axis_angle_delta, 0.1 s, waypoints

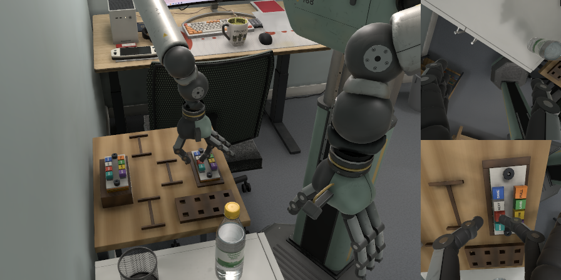R 362 -196 872, -1 0 -100, -89 46 1, 24, tips 0 -21 145, 23 103 129, 0 20 147, -23 103 129. L 484 309 1095, 0 0 -100, 0 -100 0, 126, tips 0 76 145, 23 -74 147, 0 -74 147, -23 -74 147. Camera 935 525 1629, -53 -60 -60, -76 65 1

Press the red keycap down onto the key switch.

right position: 0.1 -0.1 -0.1; rotation: 0.57 -0.69 0.45 0.7; gripper: 2.6; thumb: 0.0 0.1 0.0; index: 0.0 -0.1 0.1; middle: 0.0 0.2 0.1; ring: 0.0 -0.1 0.1
left position: 0.0 0.0 0.0; rotation: -0.19 0.02 0.98 0.2
